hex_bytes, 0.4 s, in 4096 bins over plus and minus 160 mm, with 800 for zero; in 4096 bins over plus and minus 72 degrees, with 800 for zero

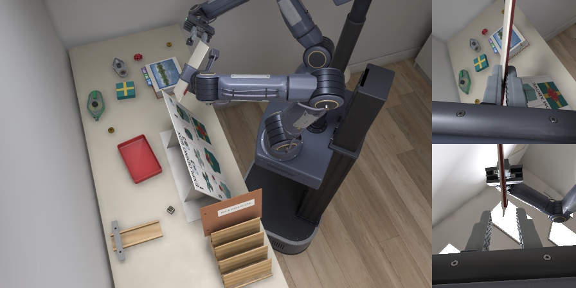R -56 997 1052, 3 -33 -94, 85 51 -15, 30. L -69 965 859, -23 61 75, 85 51 -15, 5. Base. Camera 1394, 0 85 52, 100 0 0

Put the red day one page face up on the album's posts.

8007F6A077F0805816B9B800800800800800800FFF800800800
